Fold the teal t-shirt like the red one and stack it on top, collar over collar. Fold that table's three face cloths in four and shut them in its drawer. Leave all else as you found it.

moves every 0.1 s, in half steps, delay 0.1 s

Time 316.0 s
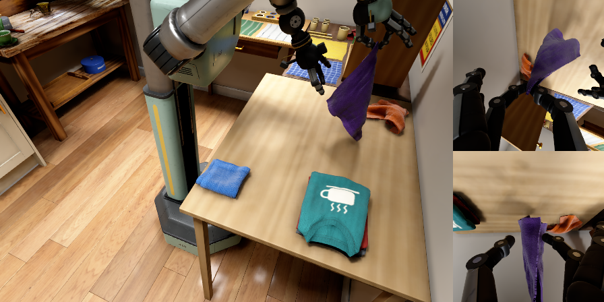C544 R584618456554582482532500595046t500467645i523603629m500531647r477603629e528518411 L613580448550586508420542542000t500508645i523422645m500493648r477414642e558506512

hold
hold
hold
hold
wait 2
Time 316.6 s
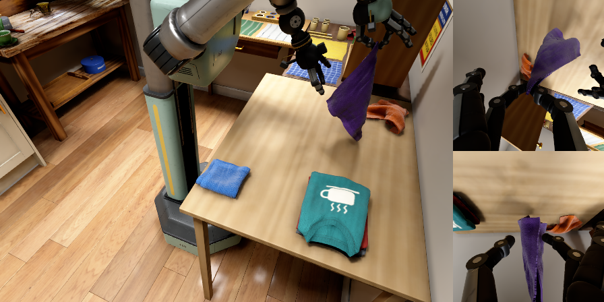C544 R584618456554582482532500595046t500467645i523603629m500531647r477603629e528518411 L613580448550586508420542542000t500508645i523422645m500493648r477414642e558506512

hold
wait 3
R503504501501504497500
R507512501501508497500
R513520501504510498500
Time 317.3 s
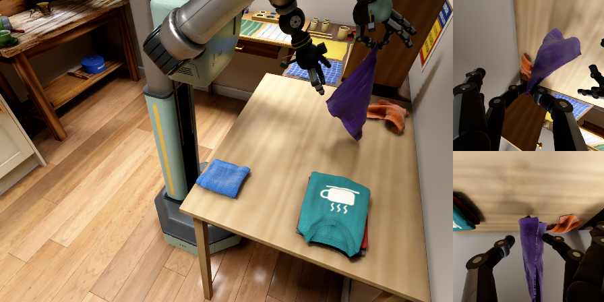C544 R584618456554582482532500595046t500467645i523603629m500531647r477603629e528518411 L613580448550586508420542542000t500508645i523422645m500493648r477414642e558506512

R518524501504512498500
R518526501505514498500
R519528503505514498500
R519526503505514498500
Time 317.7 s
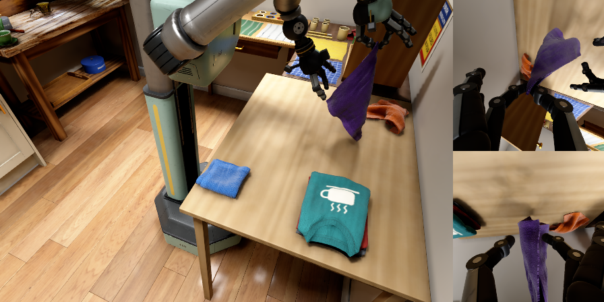C544 R588624456554582479541496591046t500467645i523603629m500531647r477603629e532522414 L613580448550586508420542542000t500508645i523422645m500493648r477414642e558506512

R518526501504514498500
R518526501504514498500
R516526502505514498500
R513520501504510498500
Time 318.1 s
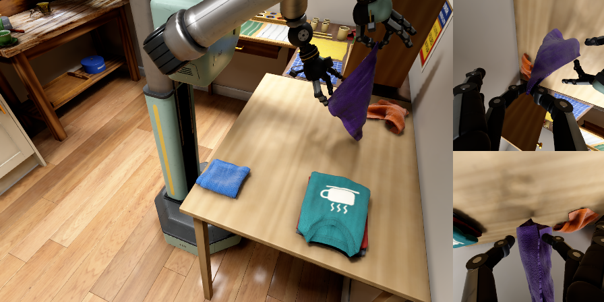C544 R593630456552582476550493586046t500467645i523603629m500531647r477603629e537528417 L613580448550586508420542542000t500508645i523422645m500493648r477414642e558506512

R509512500502506499500
hold
R498500501501502497500
hold
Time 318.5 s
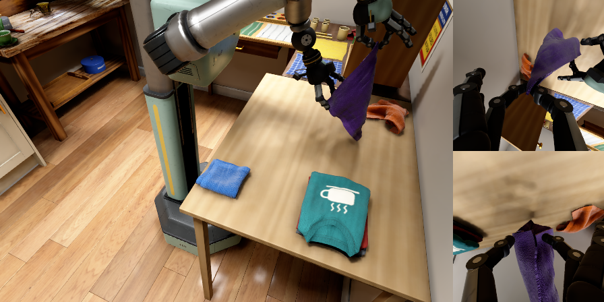C544 R595633456551582475555491583046t500467645i523603629m500531647r477603629e539531419 L613580448550586508420542542000t500508645i523422645m500493648r477414642e558506512

R497498499500500500500
hold
hold
Rt500502500m500498500
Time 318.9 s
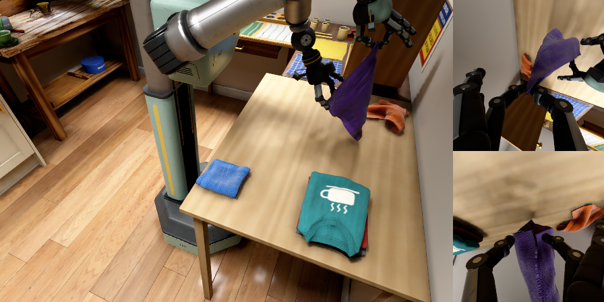C544 R595633456552582475555490583046t500467645i523603629m500531647r477603629e539531419 L613580448550586508420542542000t500508645i523422645m500493648r477414642e558506512

Rt500505500m500495500
Rm500495500
Rt500505500m500495500
Rt500505500m500495500
Rt500505500m500495500
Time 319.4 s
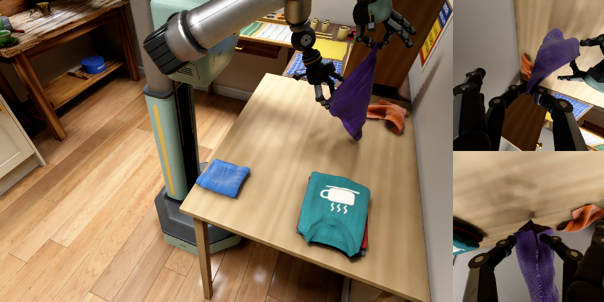C544 R595633456552582475555490583037t500471645i523603629m500526647r477603629e539531419 L613580448550586508420542542000t500508645i523422645m500493648r477414642e558506512

Rt500505500m500495500
Rt500505500m500495500
Rt500505500m500495500
Rt500505500m500494500
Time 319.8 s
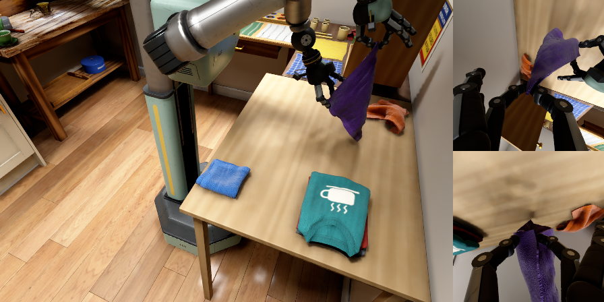C544 R595633456552582475555490583026t500477645i523603629m500520647r477603629e539531419 L613580448550586508420542542000t500508645i523422645m500493648r477414642e558506512

Rt500505500m500494500
Rt500505500m500494500
Rt500505500m500494500
Rt500505500m500494500
